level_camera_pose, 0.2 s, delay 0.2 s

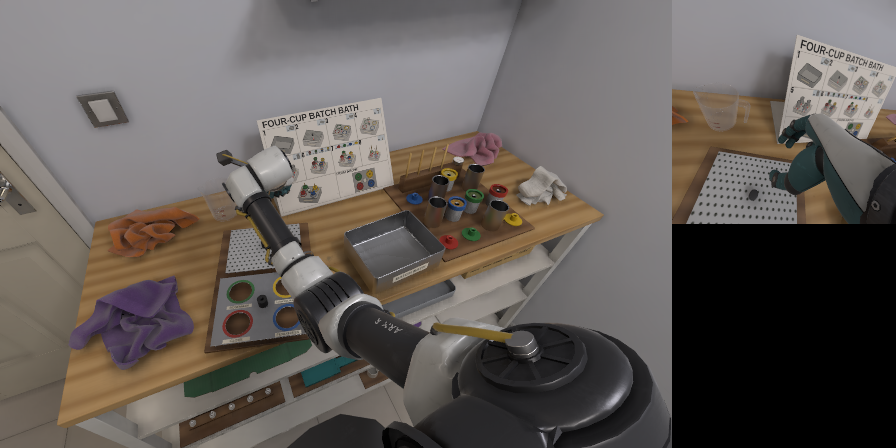R -188 541 632, -29 96 4, 12 0 99, 43, tips 15 20 124, 23 77 125, 6 78 125, -10 40 66, -21 39 60. Base. Head -37 45. Camera 695, 0 71 71, 100 0 0
R453635408471596504512500599043t500500500i500500500m500500500r500500500l500500500 B500500500 E500500

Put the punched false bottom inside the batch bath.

R449652399493600501513500599031t501505500i500495499m500494499l500501499
